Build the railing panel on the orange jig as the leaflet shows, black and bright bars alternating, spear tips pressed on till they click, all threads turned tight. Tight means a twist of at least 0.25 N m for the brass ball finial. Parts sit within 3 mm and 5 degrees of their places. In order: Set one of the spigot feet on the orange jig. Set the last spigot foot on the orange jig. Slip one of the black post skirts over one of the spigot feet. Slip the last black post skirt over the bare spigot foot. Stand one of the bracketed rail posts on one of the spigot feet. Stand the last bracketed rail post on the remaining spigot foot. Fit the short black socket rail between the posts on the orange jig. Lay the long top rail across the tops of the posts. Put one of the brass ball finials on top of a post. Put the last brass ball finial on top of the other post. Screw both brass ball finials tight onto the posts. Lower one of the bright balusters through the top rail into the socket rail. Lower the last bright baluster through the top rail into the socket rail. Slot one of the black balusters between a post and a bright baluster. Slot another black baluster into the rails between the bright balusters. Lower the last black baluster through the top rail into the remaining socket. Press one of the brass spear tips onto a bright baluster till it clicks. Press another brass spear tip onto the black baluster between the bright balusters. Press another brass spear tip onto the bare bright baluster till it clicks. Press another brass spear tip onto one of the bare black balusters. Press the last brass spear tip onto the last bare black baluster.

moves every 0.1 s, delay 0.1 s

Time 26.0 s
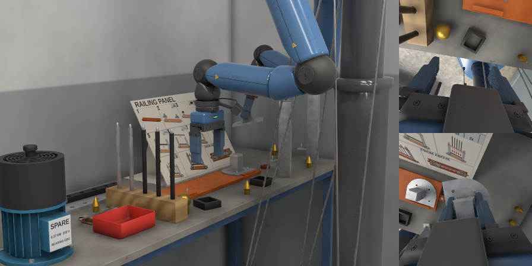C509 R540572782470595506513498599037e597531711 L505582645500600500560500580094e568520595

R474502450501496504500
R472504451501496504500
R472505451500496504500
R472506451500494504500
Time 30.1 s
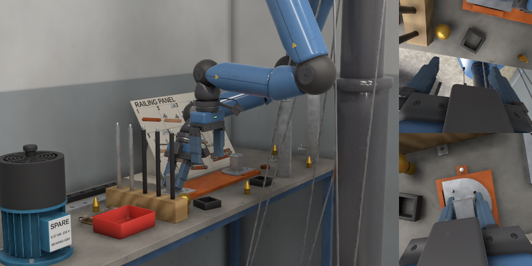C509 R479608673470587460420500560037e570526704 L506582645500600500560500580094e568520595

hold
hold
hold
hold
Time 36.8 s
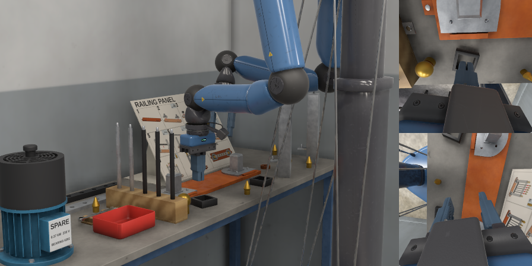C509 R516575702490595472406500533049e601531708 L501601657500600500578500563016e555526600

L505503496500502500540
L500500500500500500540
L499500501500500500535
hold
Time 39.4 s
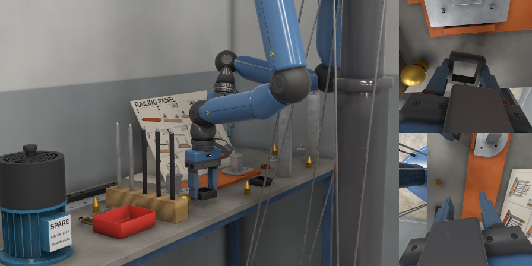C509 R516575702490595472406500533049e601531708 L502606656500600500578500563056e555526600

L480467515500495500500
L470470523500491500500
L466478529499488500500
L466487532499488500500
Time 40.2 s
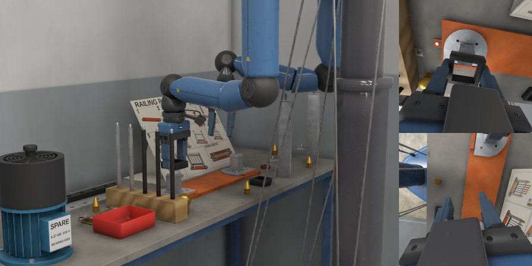C509 R516575702490595472406500533049e601531708 L481593675500600500560500580056e537531619

hold
hold
L500506499
L500513499
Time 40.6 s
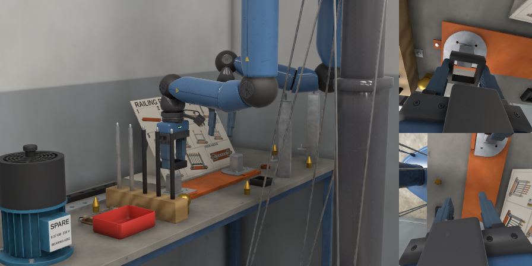C509 R516575702490595472406500533049e601531707 L481594675500600500560500580056e537531619

L500521500
L500526500
L500528500
L500526500
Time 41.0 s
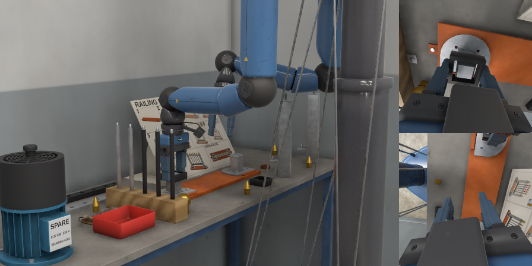C509 R516575702490595472406500533049e601531708 L481605675500600500560500580056e536531620

L501520500
L501514500
L500507500
hold
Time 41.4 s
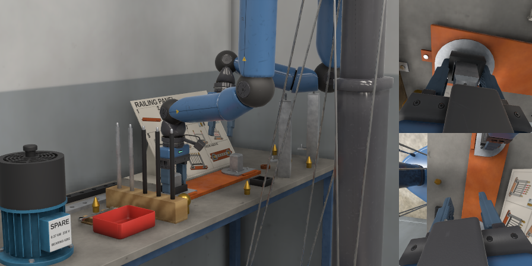C509 R516575702490595472406500533049e601531708 L481612675500600500560500580056e535531621

hold
L500501500500499500517
hold
L500501499500500500500
hold
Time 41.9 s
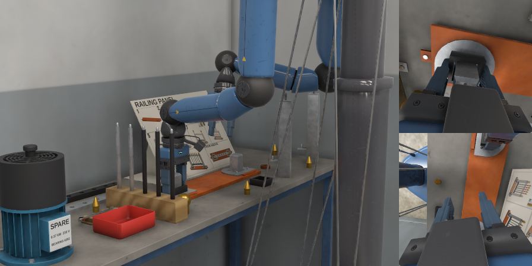C509 R516575702490595472406500533049e601531708 L481612675500600500560500580057e535531621

L500500500
hold
hold
hold
L500487500
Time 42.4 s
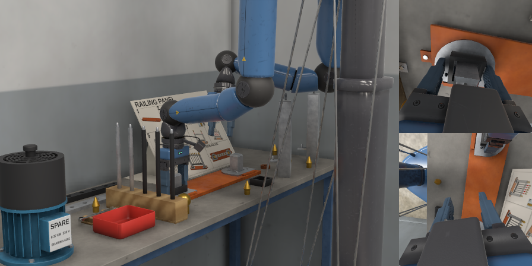C509 R516575702490595472406500533049e601531708 L481612675500600500560500580073e535531621

L500474500
L500468500
L501467499500499501500
L502468498503496504500
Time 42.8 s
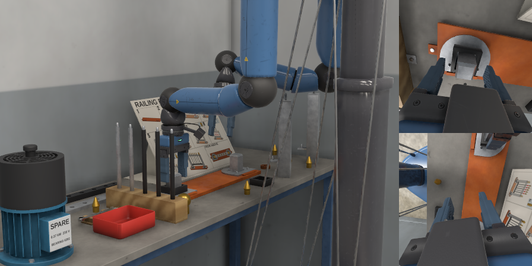C509 R516575702490595472406500533049e601531708 L481599675499600500560500580073e537531619

L502470497505493507500
L503478495506490509500
L503487494506489510500
L502495496504493507500
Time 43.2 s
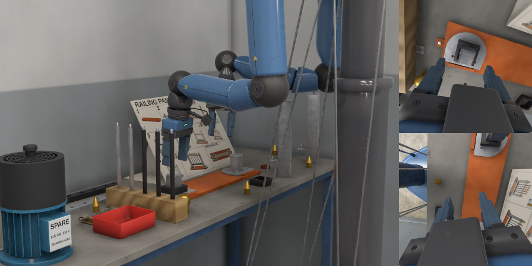C509 R516575702490595472406500533049e601531708 L482589673486599508548500588073e545529610

hold
L500500500
hold
hold
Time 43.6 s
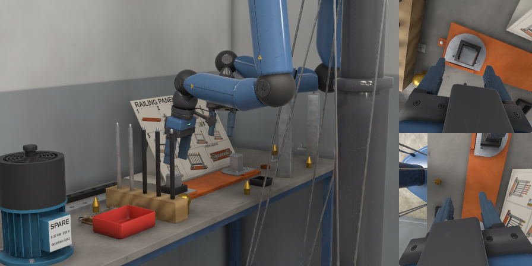C509 R516575702490595472406500533049e601531708 L482589673484598509546500589073e546529609

B494503500
B483507500
L501499498500500500500 B472512500
B463516501
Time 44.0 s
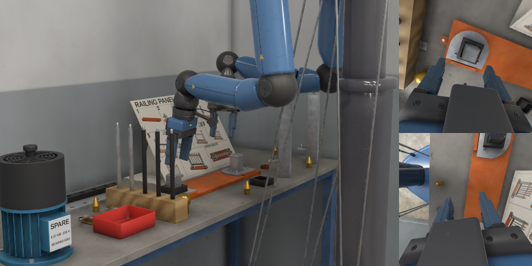C509 R519576697490595471406500533049e604531701 L485589668484598508546500589073e550529603

L503498496 B456520501
B453521501
B454521500
B457519500
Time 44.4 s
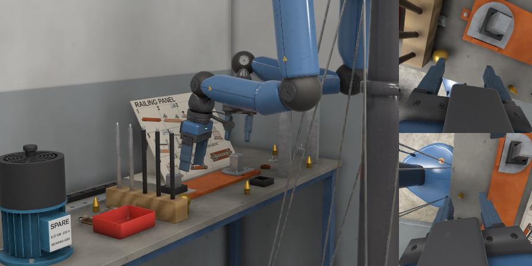C509 R531575675490596472406499533049e615531682 L497588646484598509546500589073e561529583

B463516500
B472512501
B483508500
B493503500
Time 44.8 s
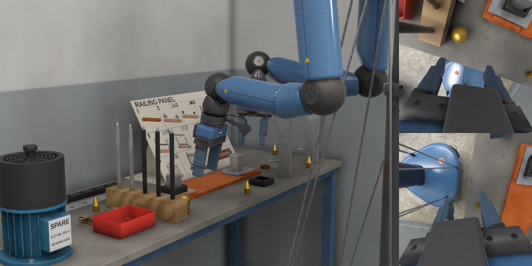C509 R538575662490596472406499533049e622531669 L504588633484598509546500589073e568529571

hold
hold
hold
hold
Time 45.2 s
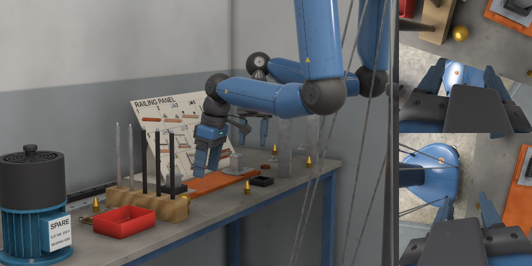C509 R537576664490595472406500533049e622531669 L503589635484598508546500589073e568529571

hold
R504503504502510500531 B500500500
R506509514503521499500
R506514523504528498500
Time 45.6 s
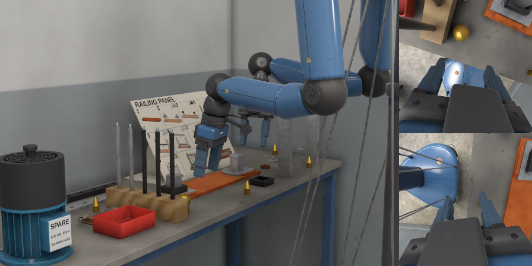C509 R539577666487596476412499547049e625531669 L504588634484598509546500589073e568529571

R505516530504532497500
R506516531504534496500
R507516530504534496500
R507516530503534495500
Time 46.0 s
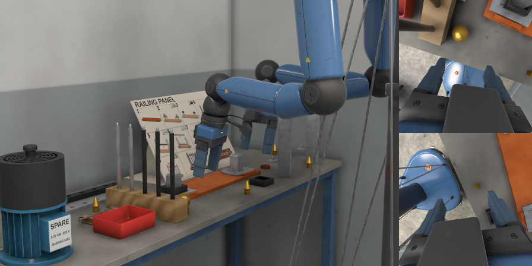C509 R542584679483598490446500584080e629530668 L504589634484598509546500589073e568529571

R507516531503534495500
R507516531502534495500
R508517530501534495500
R508516530501534495500
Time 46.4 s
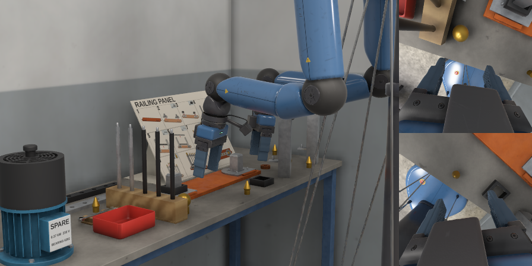C509 R545592693489599499496500600080e627530667 L504589634484598509546500589073e568529571

R508516529500534494500
R507516528499534494500
R508515528499533495500
R506512523499527496500
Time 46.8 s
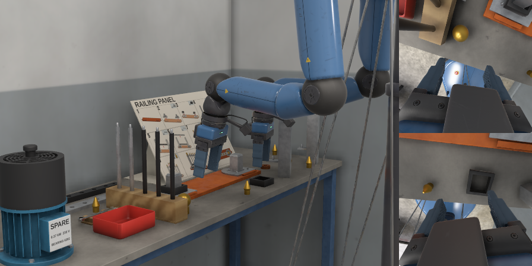C509 R549599706498600502547500588080e621531669 L504589634484598509546500589073e568529571

R505509517498521497500
R503505509499512499500
hold
hold
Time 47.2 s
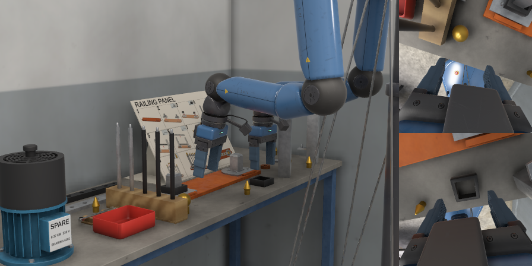C509 R550602711500600500564500577080e619531671 L504589634484598509546500589073e568529571

hold
R500500500
R500506501
R499517502
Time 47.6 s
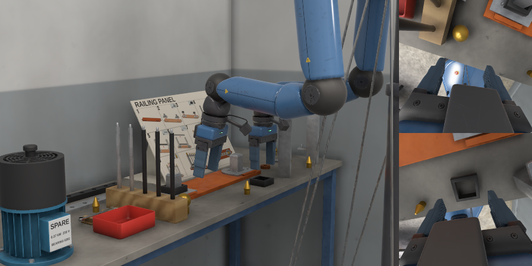C509 R550602711500600500563500577080e619531671 L504589634484598509546500589073e568529571

R499524502
R499525502
R499521502500499500460
R500515501500499500460
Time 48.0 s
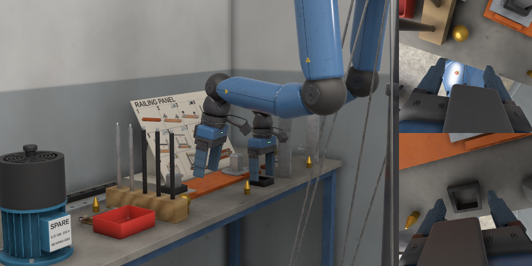C509 R550613712500600500563500578080e615530673 L504589634484598509546500589073e568529571

R501509500500500500460
hold
R500500500500500500460
R500500500500500500460
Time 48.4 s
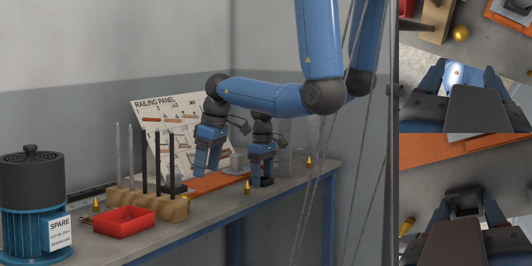C509 R550616712501600500563500578057e615530673 L504589634484598509546500589073e568529571

R500500500500500500490
R500500500500500500490
R500500500500500500490
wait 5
R500488500
R499475500
R497470503
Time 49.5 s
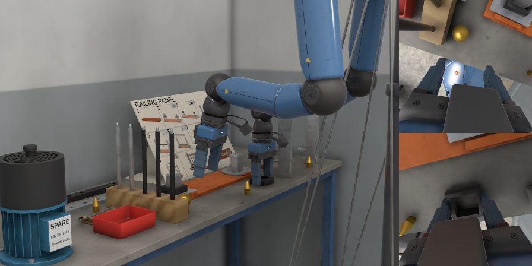C509 R550612712500600500563500578056e616530672 L504589634484598509546500589073e568529571

R495470508
R487474519500499499500
R481479528
R478479534500498500500
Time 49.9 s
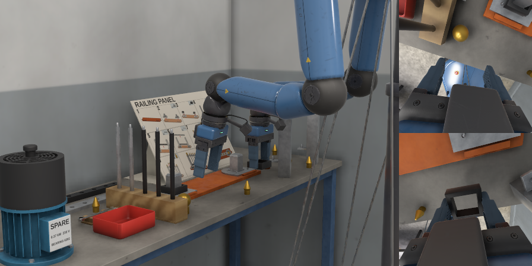C509 R546600718501600500562499578056e610530676 L504588634484598509546500589073e568529571

R478479537
R478484539500499500500
R478491539500499500500
R481498533
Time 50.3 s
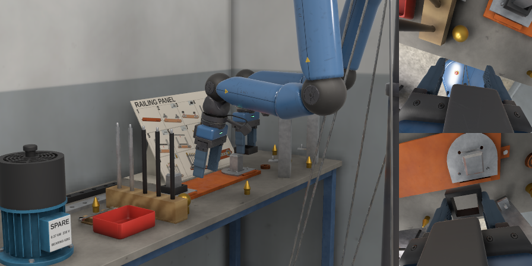C509 R536593735501600499560500580056e597526688 L504589634484598509546500589073e568529571

R487503524
R493503513
hold
hold
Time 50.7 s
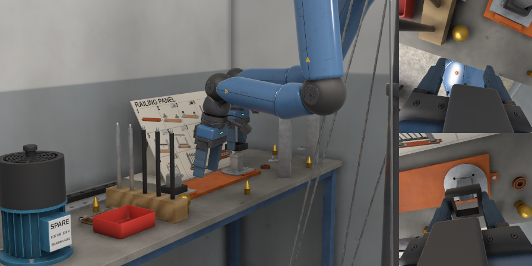C509 R531593744501600500560500580056e592523693 L504589635484598509546500589073e568529571

R501499499
hold
hold
R500506500
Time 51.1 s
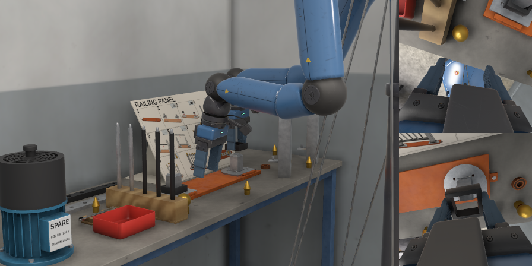C509 R532593743501600500560500580056e592523693 L504589634484598509546500589073e568529571

R500513500
R500520500
R500526500
R500528500
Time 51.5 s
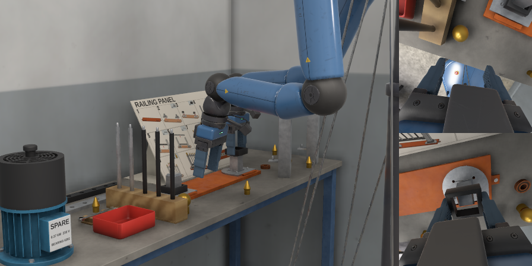C509 R532600743501600500560500580056e590522695 L504589634484598509546500589073e568529571

R500526499
R500520500
R500513500
R500507500
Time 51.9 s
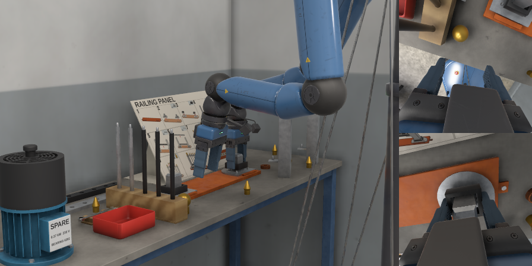C509 R532611743501600500560500580056e587520697 L504589634484598509546500589073e568529571

hold
hold
hold
R500501500500500500517
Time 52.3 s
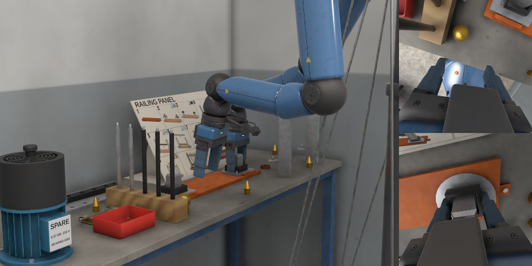C509 R531612743501600500560500580057e587519697 L504589634484598509546500589073e568529571

hold
hold
hold
hold
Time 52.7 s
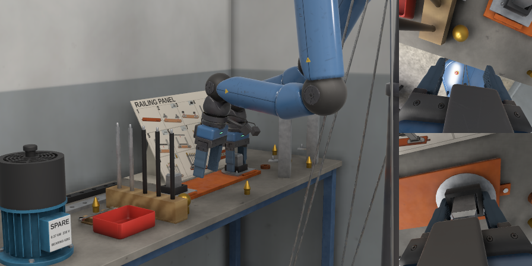C509 R532612743501600500560500580074e587519697 L504589634484598509546500589073e568529571

R500500500
hold
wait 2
R500499500 L500499500
R500494500e501496499 L500495500e500495500
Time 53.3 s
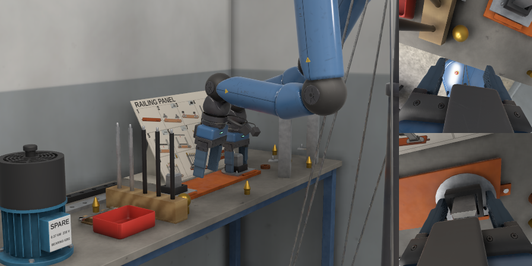C509 R532612743501600500560500580074e587519697 L504589634484598509546500589073e568529571

R500487500e501487499 L500487500e500487500
R500480500e501482499 L500479500e500481500
R500476500e502481498 L500476500e500480500
R500476500e502482498 L500477500e500480500
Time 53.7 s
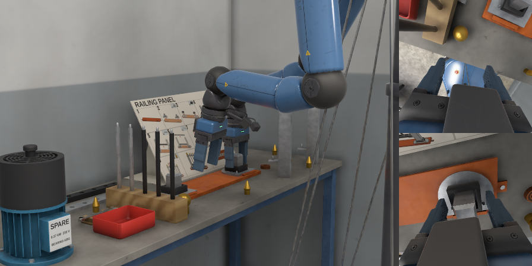C509 R531607744501600500560500580074e587515697 L504583634484598509546500589073e568524571

R500480500e501481499 L500481500e500481500
R500487500e498480501 L500486500e500481500
R500495500e498486502 Le500488500
R500499500e499495500
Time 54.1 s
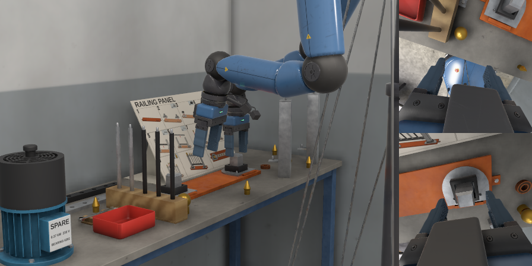C509 R531598743501600500560500580074e587507697 L504574634484598509546500589073e568516571

Re501500499
hold
hold
R502484499501499501493
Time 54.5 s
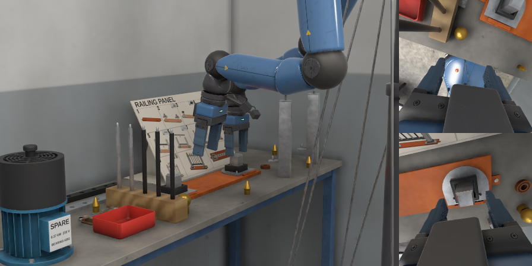C509 R531598743501600500560500580074e587505697 L504574634484598509546500589073e568515571

R505469499501498502500
R513462498502497503500
R520458498503495505500
R525455497503493506500
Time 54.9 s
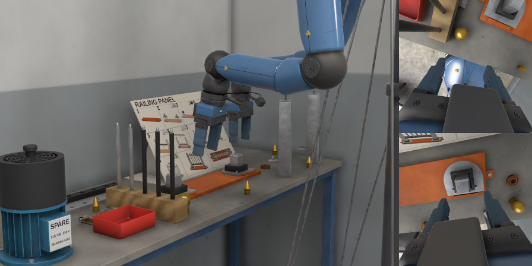C509 R535584743497600503557500582067e595510692 L503574634484598509546500589073e568515571

R527454497503493506500
R528454498503493506500
R529455500503493506500
R534458500502493505500
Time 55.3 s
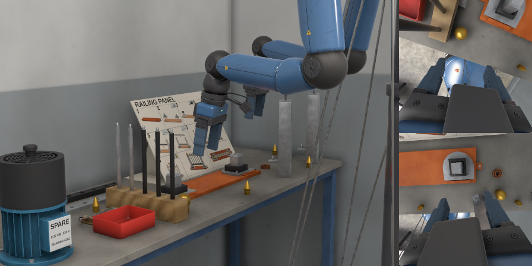C509 R549561742485599507547501588067e611515680 L504574634484598509546500589073e568515571

R538462499501492504500
R541465496502490504500
R542468491502488503500
R537474489502489502500
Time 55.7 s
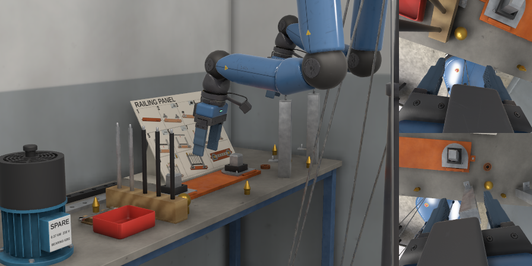C509 R566546740477597507533501594067e619516672 L504574634484598509546500589073e568515571

R528480489501491502500
R517489493500495501500
R506496498500498500500
hold
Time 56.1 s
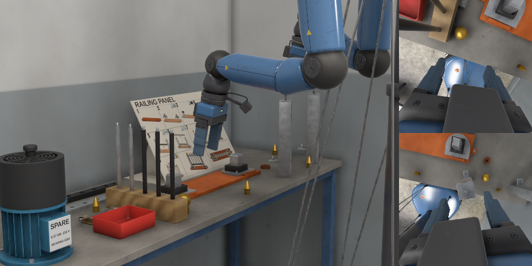C509 R574540736475596507525500597067e622516667 L504574634484598509546500589073e568515571

hold
R498514501
R496528501
R496533501
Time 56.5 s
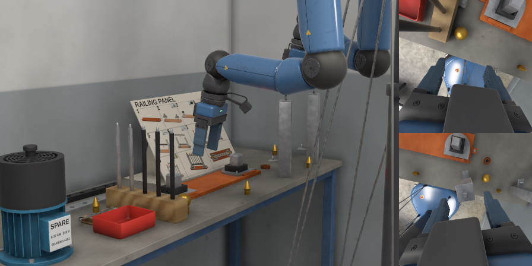C509 R573546737475597506525500597067e623516666 L504574634484598509546500589073e568515571

R495534501
R495534501
R495531501500500500460
R496522501500500500460
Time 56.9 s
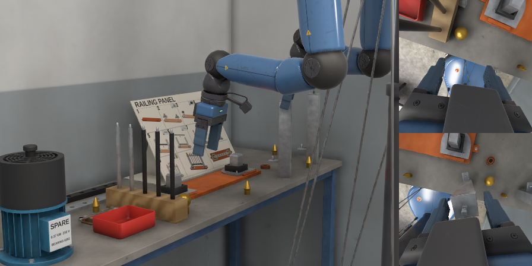C509 R571560737475597506525500597067e624516665 L504574634484598509546500589073e568515571

R498514500501500500460
R499507500
R500502500500500500460
R500499500500500500460
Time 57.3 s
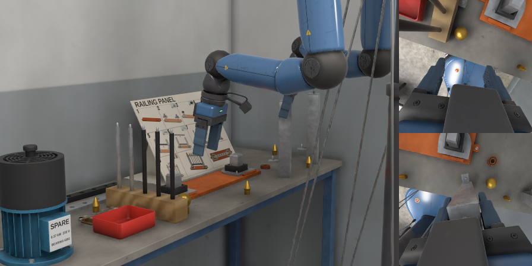C509 R570565737475597507525500597045e624516664 L504574634484598509546500589073e568515571

R500499500500500500490
R500499500500500500490
R500499500500500500490
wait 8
R500498501
hold
